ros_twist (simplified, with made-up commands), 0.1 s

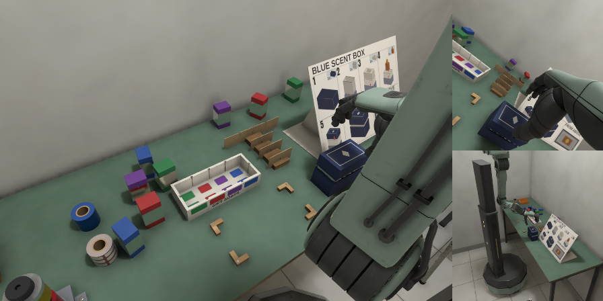R 230 -274 193, 19 -11 -98, 96 -20 21, 86, tips 19 3 149, 27 109 150, 5 109 150, -16 109 146. Base. Camera 85 312 631, 51 -51 -70, -70 -72 2

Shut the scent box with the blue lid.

twist: {linear: {x: -0.021, y: 0.040, z: 0.074}, angular: {x: -0.47, y: 0.06, z: 0.00}}
gripper: {position: 0.087}
thumb: {thumb_x: 0.000, thumb_y: 0.000, thumb_z: 0.000}
index: {index_x: 0.000, index_y: 0.000, index_z: 0.000}
middle: {middle_x: 0.000, middle_y: 0.000, middle_z: 0.000}
ring: {ring_x: 0.000, ring_y: 0.000, ring_z: 0.000}
cmd_vel: {linear: {x: 0.000, y: 0.000}, angular: {z: 0.00}}
